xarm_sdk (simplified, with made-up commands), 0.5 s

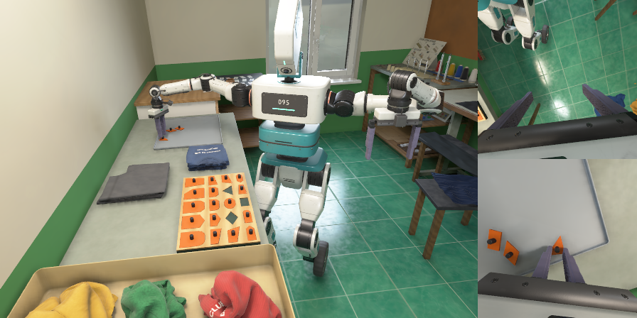R 27 -775 820, 0 0 -100, 100 -2 0, 28. L 320 430 1015, 0 0 -100, -35 94 0, 128. Base. Camera 1416 368 1529, -80 -38 -46, -40 91 -4
right.set_servo_cartesian([26.7, -774.7, 819.6, 179.8, 0.2, 88.9])
right.set_gripper_position(183)
left.set_servo_cartesian([320.1, 429.8, 1015.0, 179.9, 0.0, -159.3])
left.set_gripper_position(850)
base.move(0.0, 0.0, 0.0)

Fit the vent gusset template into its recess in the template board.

right.set_servo_cartesian([27.2, -775.5, 804.0, 179.8, 0.2, 88.9])
right.set_gripper_position(43)
left.set_servo_cartesian([319.9, 429.6, 1015.4, 179.9, 0.0, -159.3])
